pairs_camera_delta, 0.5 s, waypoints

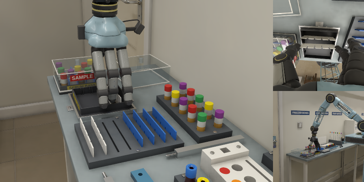R -83 -23 805, -4 89 45, 34 43 -83, 115, tips 0 -72 176, 30 100 174, 0 66 178, -30 100 174. Camera 370, 1 -91 -41

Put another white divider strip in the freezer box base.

position x=+0 y=+5 z=+3 rotation rx=-3.3 ry=+0.5 rz=-1.2 grip=-15 thumb thumb_x=+0 thumb_y=+5 thumb_z=+1 index index_x=+0 index_y=+0 index_z=+0 middle middle_x=+0 middle_y=-7 middle_z=+1 ring ring_x=+0 ring_y=+0 ring_z=+0
